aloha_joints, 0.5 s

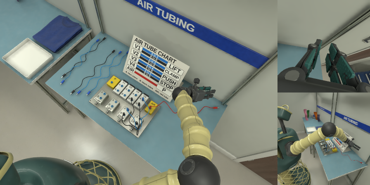R joints 147 37 8 105 54 58 93, 839 -579 226, 58 -67 -46, -53 -74 41, 22. Torso joints 580. Base. Camera 255 -377 1191, 40 17 -90, 38 -93 0
[2.571, 0.640, 0.139, 1.831, 0.935, 1.006, 1.619, 0.20, 0.580, 0.000, 0.000, 0.000]

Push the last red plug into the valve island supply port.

[2.289, 0.701, 0.247, 1.650, 0.860, 1.201, 2.145, 0.34, 0.580, 0.000, 0.000, 0.000]
